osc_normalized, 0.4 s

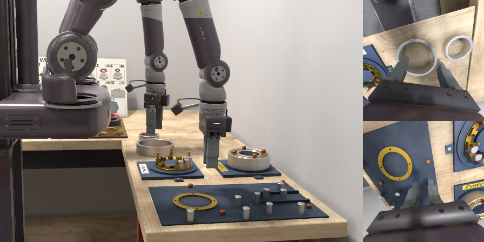R 396 -171 82, 1 1 -100, 5 100 1, 25. L 309 237 80, 0 0 -100, 41 91 0, 73. Base. Camera 108 -1194 390, 20 96 -19, 98 -19 4

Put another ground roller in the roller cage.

[0.183, -0.489, -0.072, 0.002, 0.008, -0.262, 0.39, 0.000, 0.000, 0.000, 0.000, 0.000, 0.000, -0.56, 0.000, 0.000, 0.000]
